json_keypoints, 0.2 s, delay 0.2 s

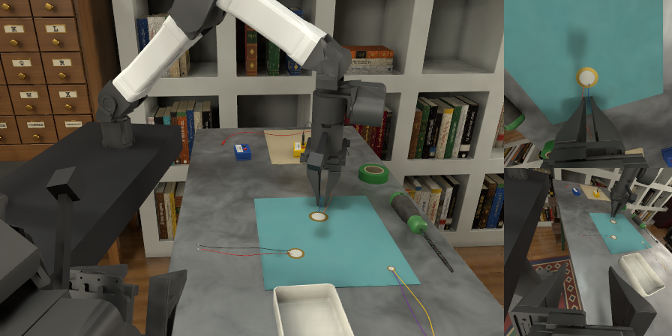R 304 -166 96, 23 83 -52, 97 -18 14, 75. L 505 173 15, 2 8 -100, -100 9 -1, 10. Camera 466 -523 398, -12 90 -42, 99 13 0
{"right": {"points": [276.9, -265.0, 157.7, 257.7, -157.3, 89.2, 350.3, -174.5, 102.2]}, "left": {"points": [502.6, 163.5, 134.8, 489.9, 174.3, 15.0, 519.8, 171.5, 15.3]}}

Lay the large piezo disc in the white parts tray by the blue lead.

{"left": {"points": [502.1, 163.7, 134.0, 491.6, 174.3, 14.3, 515.6, 172.0, 14.5]}}
